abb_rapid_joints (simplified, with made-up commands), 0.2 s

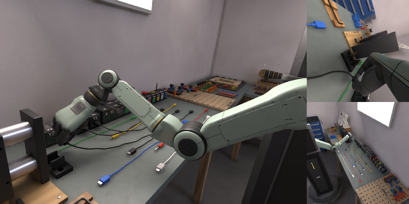R joints 80 44 75 37 -89 -90, 331 -690 57, 9 -49 -87, 98 18 0, 5, tips 20 39 149, 22 71 150, 8 54 76, -14 52 67. Torso joints 468. Base. Camera 631 -128 425, -78 -53 -33, -58 81 9
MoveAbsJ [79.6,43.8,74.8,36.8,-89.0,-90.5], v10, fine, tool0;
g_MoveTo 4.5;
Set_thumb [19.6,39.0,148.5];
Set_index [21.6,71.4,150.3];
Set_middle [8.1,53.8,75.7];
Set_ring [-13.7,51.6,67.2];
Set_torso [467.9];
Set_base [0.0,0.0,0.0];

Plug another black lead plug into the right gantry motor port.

MoveAbsJ [79.7,45.9,69.2,36.3,-85.4,-92.0], v150, fine, tool0;
g_MoveTo 0.0;
Set_thumb [22.6,60.0,142.0];
Set_index [24.5,51.4,142.7];
Set_middle [8.1,53.7,75.7];
Set_ring [-13.6,50.8,67.8];
